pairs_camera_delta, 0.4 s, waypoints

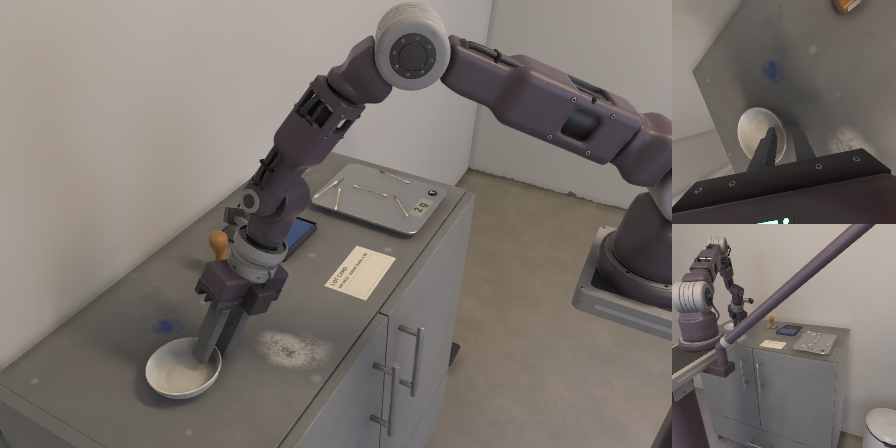R -171 174 864, -42 82 39, 63 -5 77, 26. Camera 672, 0 -81 -59

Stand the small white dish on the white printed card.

position x=+0 y=+0 z=+0 rotation rx=+0.0 ry=-0.1 rz=+0.1 grip=-26
